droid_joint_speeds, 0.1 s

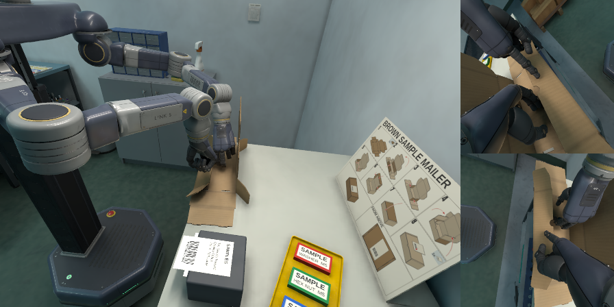R joints 27 86 -94 77 89 -81 -7, 483 -121 865, -31 -44 -85, 45 72 -53, 0, tips 32 83 88, 30 144 97, 5 40 64, -10 38 59, -21 38 54. L joints 19 78 -92 63 90 -61 -46, 567 44 823, 13 26 -96, -10 96 25, 36, tips 15 -21 124, 23 -71 124, 6 -72 125, -10 -40 66, -21 -39 59. Torso joints 520. Base. Camera 625 -649 1319, -3 83 -56, 99 8 6

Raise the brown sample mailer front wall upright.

[0.01, -0.02, -0.01, 0.00, -0.01, 0.01, 0.00, 1.00, 0.000, 0.000, 0.000, 0.010, 0.057, -0.073, 0.000, 0.000, 0.000, 0.000, 0.000, 0.000, 0.000, 0.000, 0.000, 0.00, 0.00, 0.00, 0.00, 0.00, 0.00, 0.00, 0.47, 0.000, 0.000, 0.000, 0.020, 0.003, 0.002, 0.000, 0.000, 0.000, 0.000, 0.000, 0.000, 0.000, 0.000, 0.000, 0.000, 0.000, 0.000, 0.00]
